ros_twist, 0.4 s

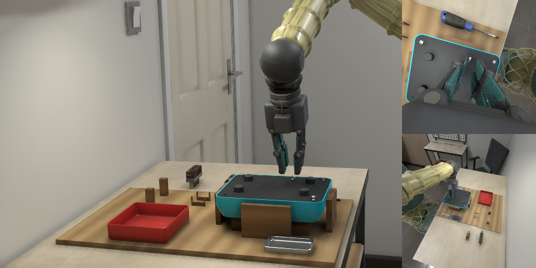R 561 4 988, -3 -29 -96, -100 8 1, 20. Base. Camera 394 1362 1339, 25 -95 -20, -97 -25 -4

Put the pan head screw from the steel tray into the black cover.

twist: {linear: {x: 0.002, y: -0.003, z: 0.003}, angular: {x: 0.10, y: -0.01, z: 0.00}}
gripper: {position: 0.021}
cmd_vel: {linear: {x: 0.000, y: 0.000}, angular: {z: 0.000}}
